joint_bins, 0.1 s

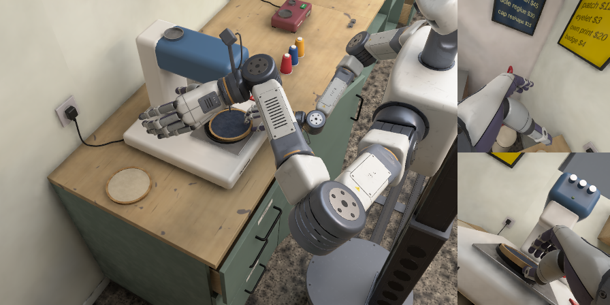R joints 47 31 -101 101 -58 -66 114, 535 -6 108, 78 28 -57, 53 19 82, 26, tips 16 24 125, 21 65 125, 4 64 125, -12 65 122, -28 67 110. L joints -12 110 36 127 -131 88 -30, 519 423 567, 88 0 -47, -5 -99 -10, 96, tips 15 12 123, 21 -106 124, 4 -106 125, -13 -107 122, -28 -104 102. Torso joints 849. Camera 35 938 1203, 35 -55 -76, -87 -50 -4

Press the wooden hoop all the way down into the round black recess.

128 128 128 128 129 128 127 36 127 129 128 128 128 128 128 128 128 128 128 128 128 128 128 128 128 128 128 128 128 128 255 128 128 128 128 128 128 128 128 128 128 128 128 128 128 128 128
